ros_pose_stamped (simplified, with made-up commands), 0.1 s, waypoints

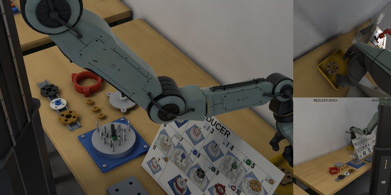R 663 261 927, -19 11 -98, 85 -49 -22, 41, tips 19 15 142, 20 98 144, 8 53 88, -13 49 78. Base. Camera 449 -740 1975, -17 74 -66, 97 22 0
pose: {position: {x: 0.6629, y: 0.2610, z: 0.9268}, orientation: {x: -0.860, y: -0.499, z: 0.055, w: 0.094}}
gripper: {position: 0.0409}
thumb: {thumb_x: 0.0191, thumb_y: 0.0151, thumb_z: 0.1418}
index: {index_x: 0.0199, index_y: 0.0976, index_z: 0.1438}
middle: {middle_x: 0.0080, middle_y: 0.0528, middle_z: 0.0879}
ring: {ring_x: -0.0135, ring_y: 0.0488, ring_z: 0.0779}
base: {forward: 0.0000, left: 0.0000, turn_left: 0.000}

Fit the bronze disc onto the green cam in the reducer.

pose: {position: {x: 0.6479, y: 0.2648, z: 0.9746}, orientation: {x: -0.803, y: -0.588, z: 0.039, w: 0.087}}
gripper: {position: 0.0408}
thumb: {thumb_x: 0.0189, thumb_y: 0.0165, thumb_z: 0.1403}
index: {index_x: 0.0198, index_y: 0.0977, index_z: 0.1440}
middle: {middle_x: 0.0081, middle_y: 0.0528, middle_z: 0.0884}
ring: {ring_x: -0.0135, ring_y: 0.0483, ring_z: 0.0794}
base: {forward: 0.0001, left: 0.0000, turn_left: -0.001}
